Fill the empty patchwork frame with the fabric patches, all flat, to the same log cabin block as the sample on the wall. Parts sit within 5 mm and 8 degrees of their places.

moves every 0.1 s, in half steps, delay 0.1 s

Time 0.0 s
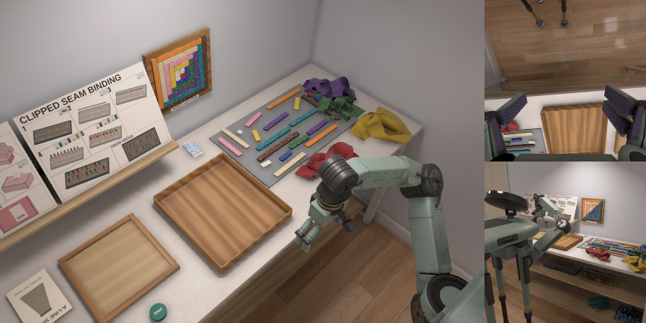C548 R558736394500600500420500439120e630718426

hold
R500496500
R500484500e500484500
R500468500e500468500
R500456498e500458500
R500446500e498454498
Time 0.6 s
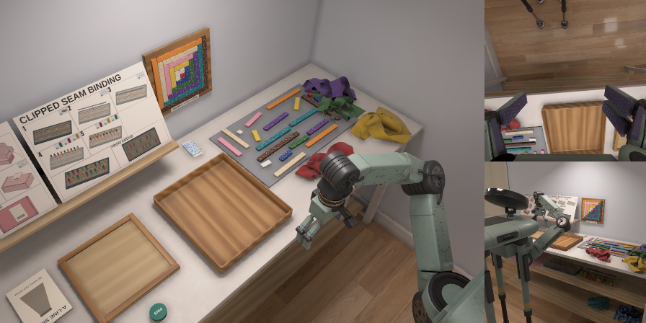C548 R558731394500600500420500439120e630715426

R500452500e498456498
R500458500e500458500
R500460500e500458500
R500458500e500458500
R500460500e500460500
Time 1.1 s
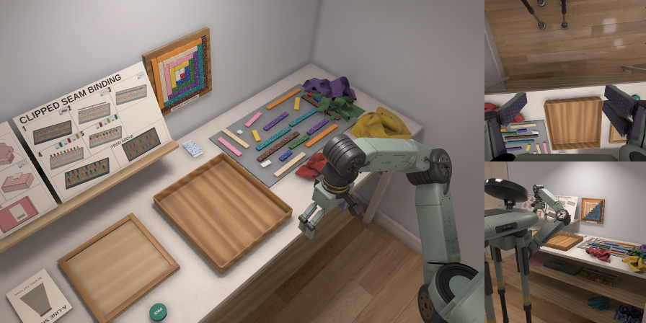C548 R558718394500600500420500439120e630703426

R500460500e500460500
R500462500e500460500
R500472500e502464502
R500484500e503476505
hold
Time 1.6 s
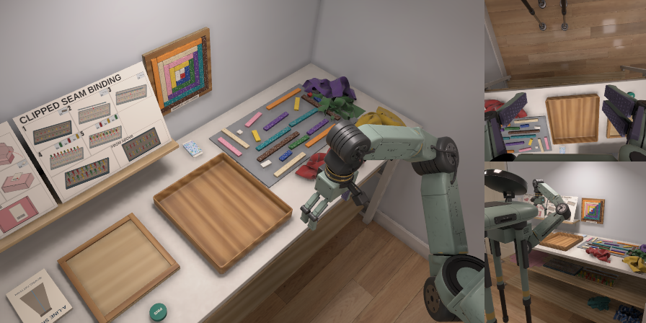C548 R558709394500600500420500439120e630692426

hold
hold
hold
hold
B503500500
B510500500
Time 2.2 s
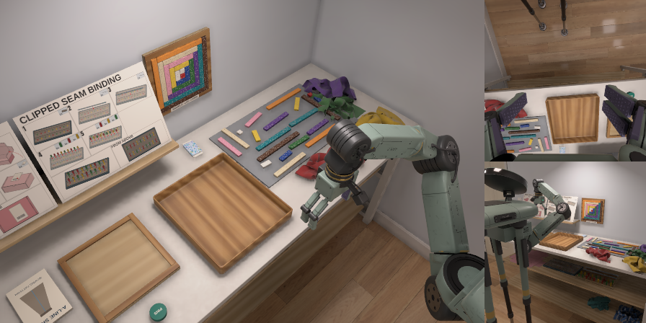C548 R558709394500600500420500439120e630691426

B520499500
B530499500
B538499500
B545499500
B553499500
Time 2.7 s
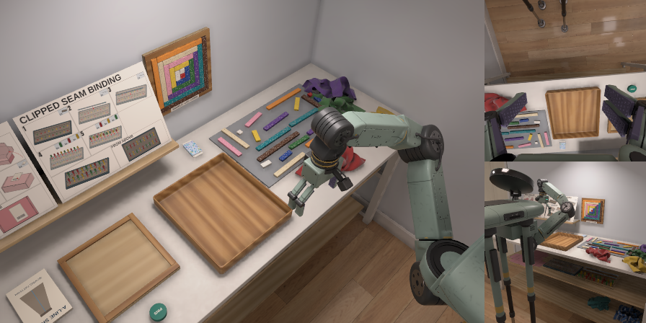C548 R549709406500600500420500439120e623691436

B558498499
B564498499
B567498500
B568498500
B569498500
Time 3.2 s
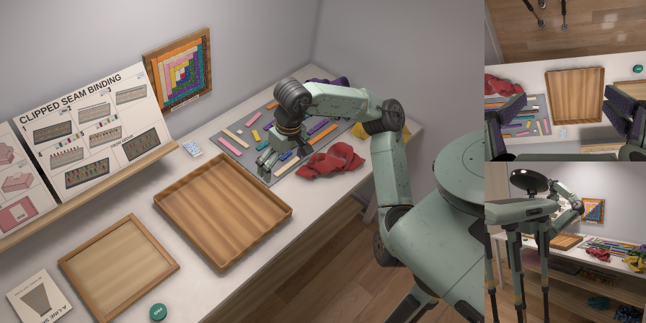C548 R530709433500600500420500440120e605691462

B568498500
B568498500
B566499499
B560499499
B556498500
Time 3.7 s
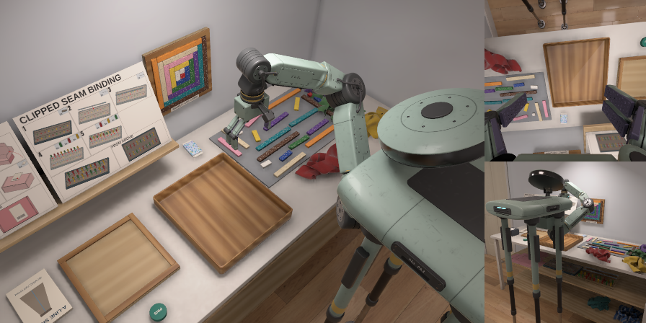C548 R508709463500600500420500440120e583691492

B548498500
B542499500
B533500500
B525500500
B515499500
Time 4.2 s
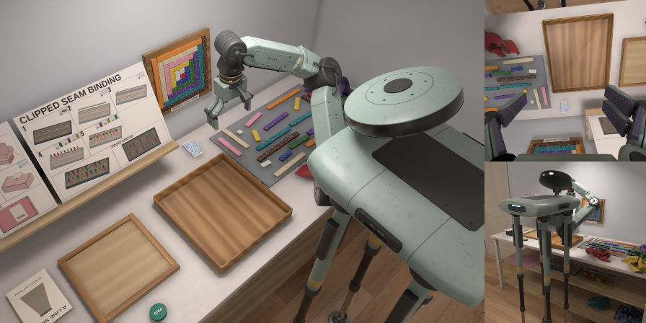C548 R495709482500600500420500440120e568691513

hold
hold
hold
hold
hold
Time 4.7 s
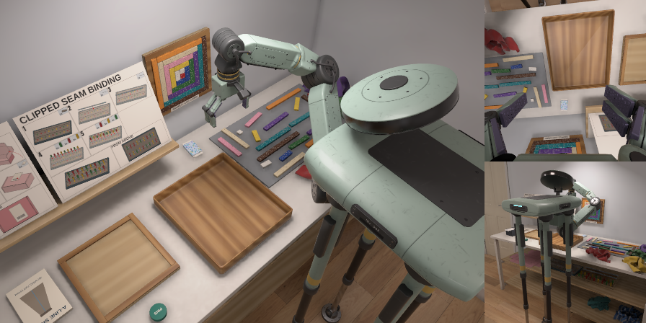C548 R494709483500600500420500440120e566691516

hold
hold
R516502520500510500460
R537506540500520500460e550504506
R551514558500530500460e570510508
R558522565500536500460e578518510
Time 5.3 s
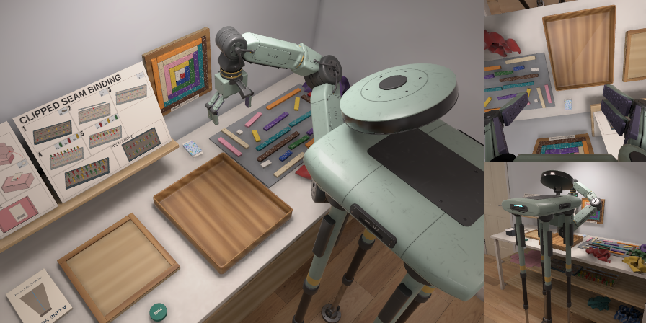C548 R497710488500600500416500445113e571692517

R560532567500538500460e580526510
R556540565500536498460e576528508
R553548560500536498460e573528503
R553554560500538500460
R550558555500538500460
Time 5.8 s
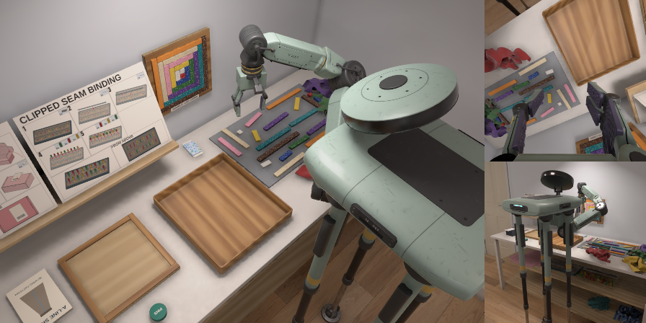C548 R513719505500600500403500477069e592699519

R548562553500538500500
R545566550500538498500
R543568550500536498500
R541572547500536500500
R542574545500538500500
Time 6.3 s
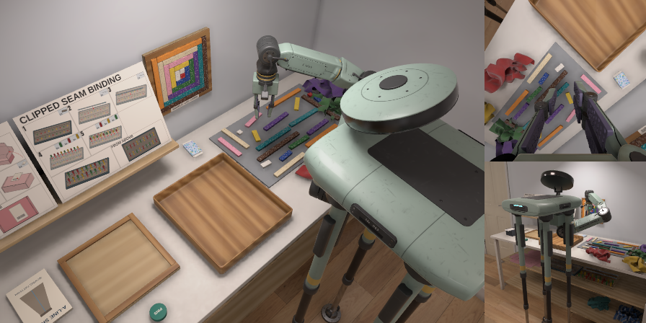C548 R525736520500600500401500512030e609708518

R540576543500538500500e550528484
R536576542500538500500e544528485
R535578540502538500500
R535580540502536500500
R535580538500536500500
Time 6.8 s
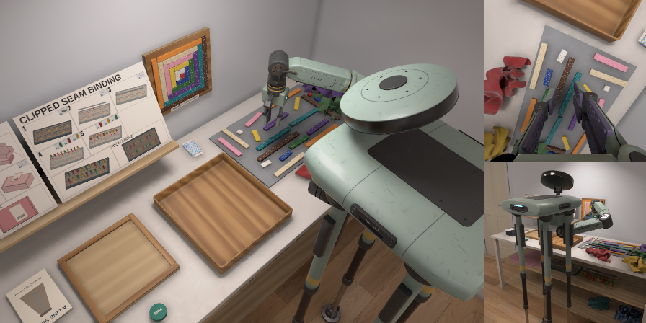C548 R536757531500600499411500546030e622718515

R534578535500538500500
R526566530502534500500
R520550522502526500500
R512532513500516500500
R505514507500508500500
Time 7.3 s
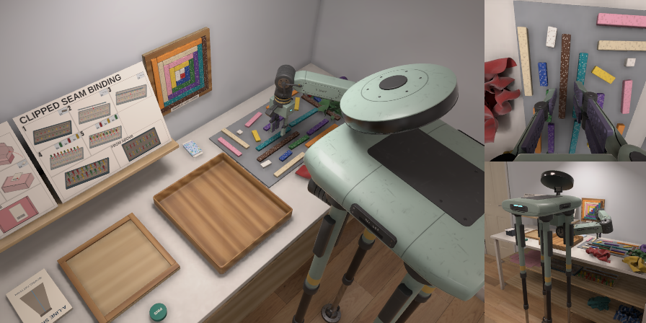C548 R543776540500600500430500571030e629726512

R502504502
hold
hold
hold
R502520498
R503538496502500498500
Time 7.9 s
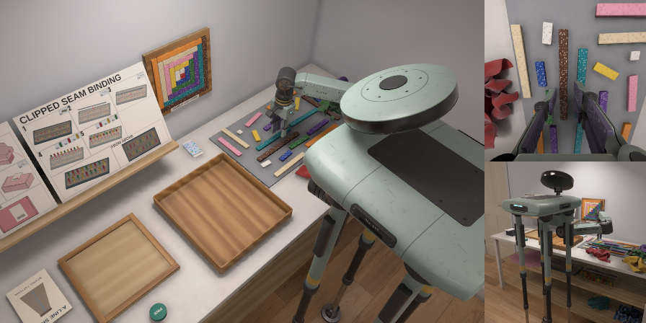C548 R544778541500600500432500573030e629726512

R503546496
R503540496
R504528499
R502514500
hold
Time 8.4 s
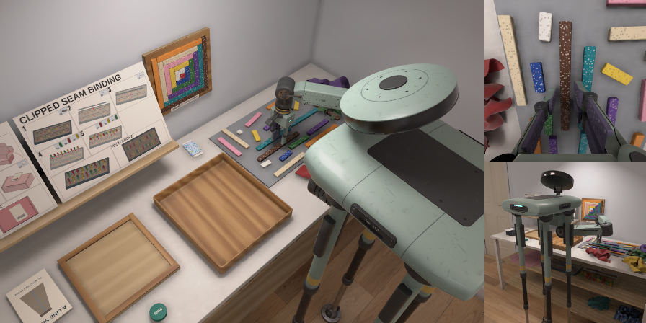C548 R545788540500600501432500573030e631731512

hold
hold
R500518498
R500536498
R500536500
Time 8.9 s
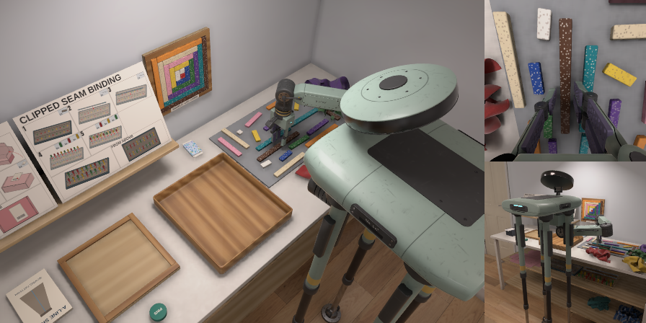C548 R545791540500600501432500573029e631732512

R500524500
R498510500500500502500
R500504500
hold
hold
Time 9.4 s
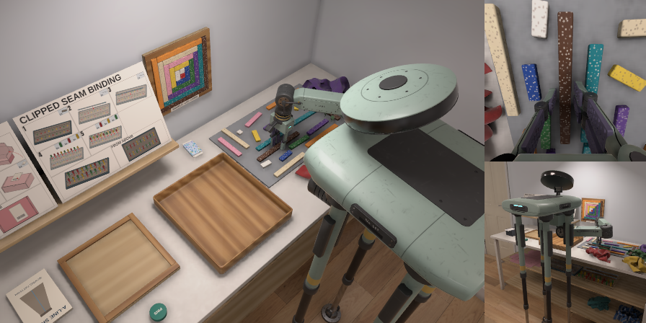C548 R545795540500600500432500573030e631735512

R500500500500500500481
hold
hold
hold
hold
hold
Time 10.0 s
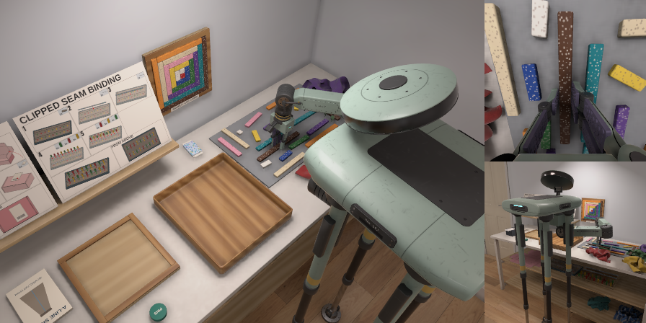C548 R545795540500600500432500573021e631735512

hold
hold
hold
hold
R500478500
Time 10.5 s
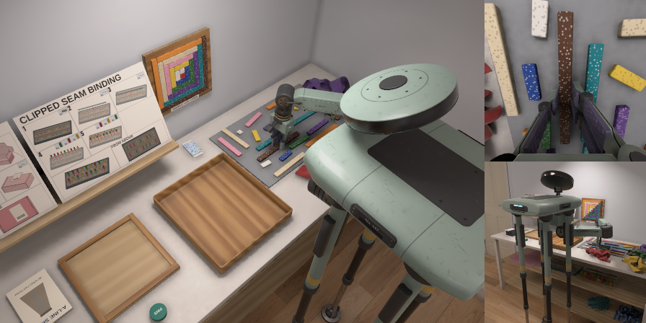C548 R545795540500600500432500573020e631735512

R498456498
R486446487500506500500
R473446474500514500500
R457440459498520498500
R445436448498524500500
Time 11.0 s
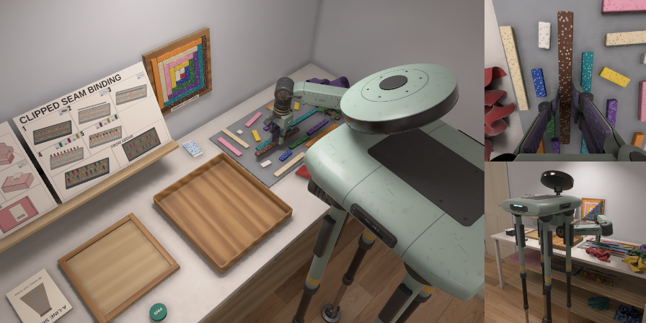C548 R542785537500600501436499577020e629729512

R435448438500528500500
R431468431500528500500
R425488427498526500500
R423496427498526502500
R424500425500526502500
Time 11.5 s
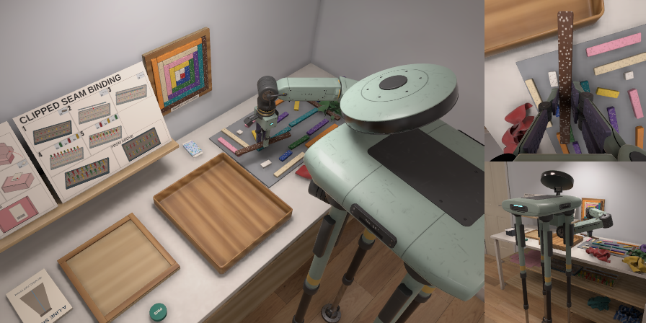C548 R525774520501600500456500590020e615717519

R424500425500528502500e414488529
R422500425500528502500e406502532
R422500425500528502500e401502526
R424500425500526502500e395512523
R424500425500528502500e391508514
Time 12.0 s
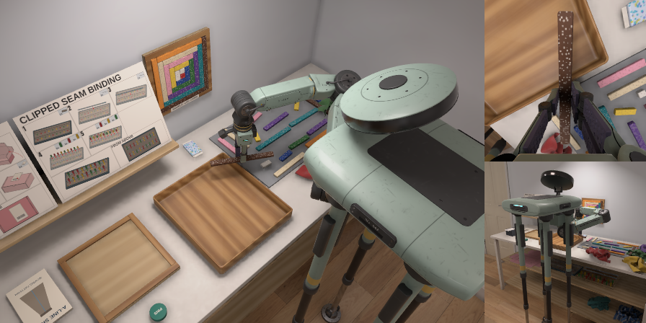C548 R504774500500600501481500598020e590713526

R422502425498528500500
R424500425498526500500e391496496
R424498425500526502500e389510492
R424500425500528502500e393504482
R422500425500528502500e396490470
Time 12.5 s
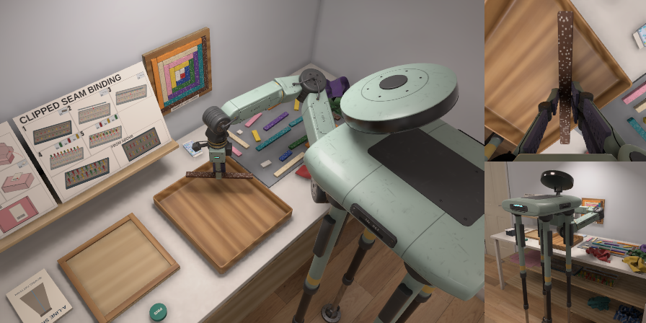C548 R483774479501600500506500600020e560714527

R424498425500526502500e395504466
R425500427500526502500e399518465
R423502427500528502500e401512455
R424500425502528502500e409498447
R426498425502526502500
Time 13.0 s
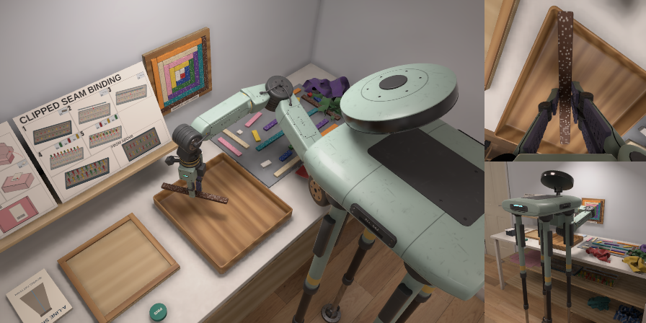C548 R462774459501600500531500595020e531715517

R422498425500526502500
R423502427500528502500
R423508427500528502500
R425516427500526502500
R428536432500526502500
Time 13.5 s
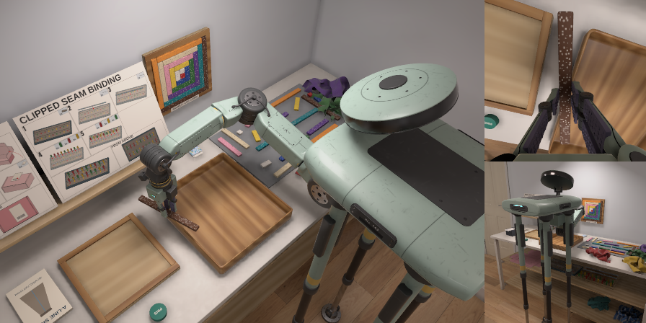C548 R442775438501600500554499584020e509714498

R438552442500526502500
R452556457500524502500
R465548470500520502500
R481532484500512502500
R491516494500506502500
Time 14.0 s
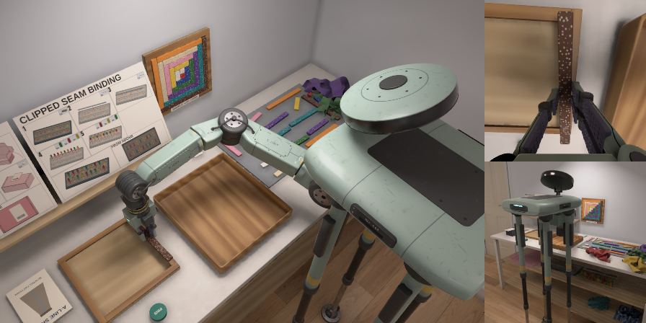C548 R427787424501600500572499570020e496721482

hold
hold
R500500500
hold
R500500500502500500500
R498508500504500503500
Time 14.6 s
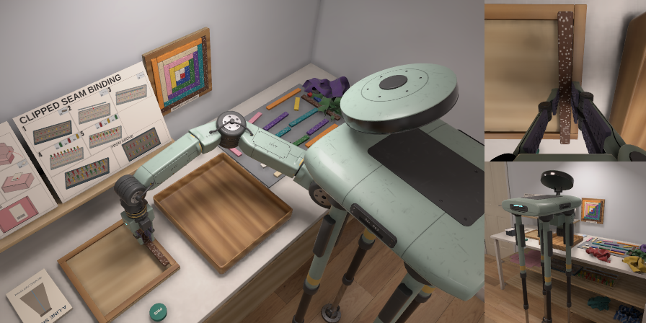C548 R426789423500600500573500568020e495722481

R498516500505500505500
R500518500505500505500
R502516498
R505510497
R507504495
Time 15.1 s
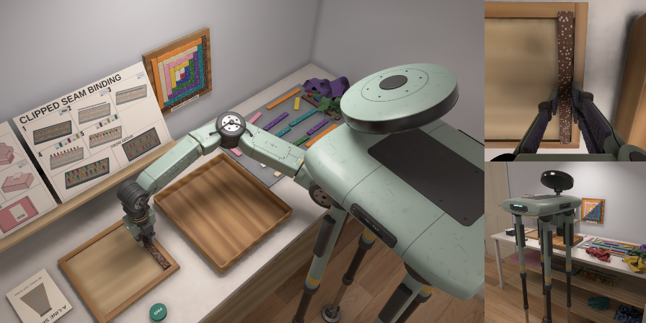C548 R426792423497600503574500568020e495723481

R504502499498500498500
R504504501496500497500
R504506503495500495500
R504504503495498495500
hold
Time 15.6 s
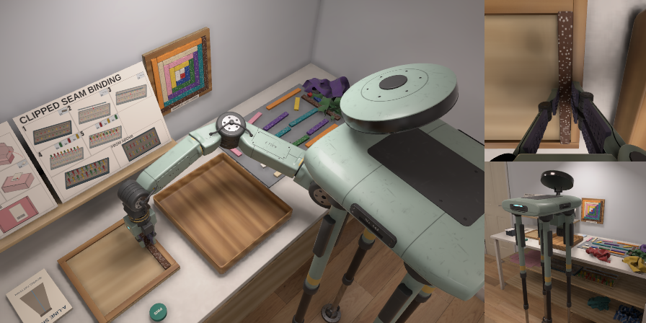C548 R427794423499600501574500567020e495724482

hold
hold
R502498500500500500510
R502498500500500500508
hold
hold
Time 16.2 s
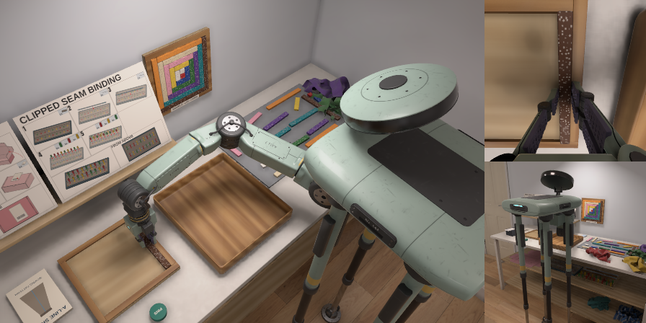C548 R427794423500600500574500568025e495724482

R500492500
R500478500
R509462508
R522452523
R539446541
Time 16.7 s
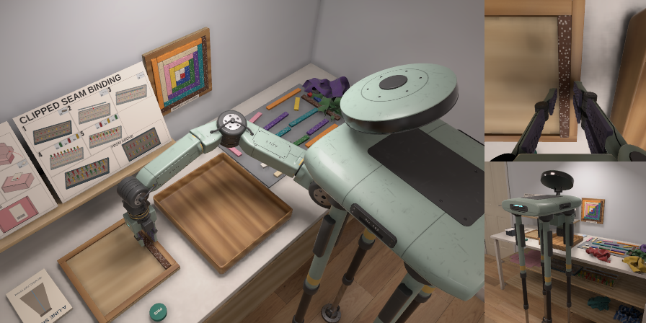C548 R428789424500600500574500568029e496722483

R552444554
R566450567
R574468575
R576486577e572494576
R578498577e571524580
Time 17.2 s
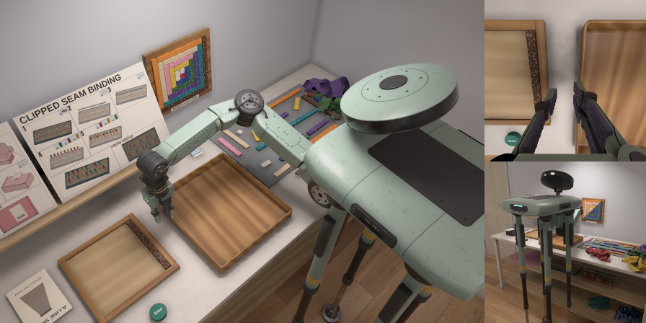C548 R443776439499600500574501568029e511712499

R580500580e576528575
R579502582e586516569
R580500580
R580500580
R578502577
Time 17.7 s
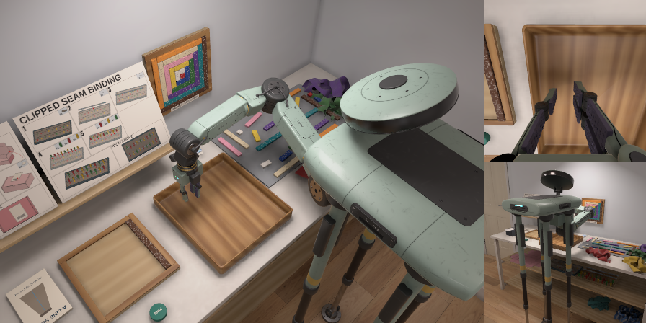C548 R464776460499600500574501568029e534716518

R578502577
R578500577
R578500579e607518526
R578502579
R580502580
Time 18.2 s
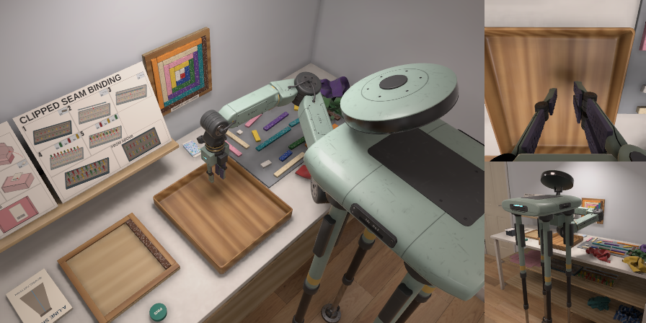C548 R485776481499600500574501568029e562718528

R580500580e613502499
R578500579e610498490
R580500580e605508485
R580500580e600520482
R578500579
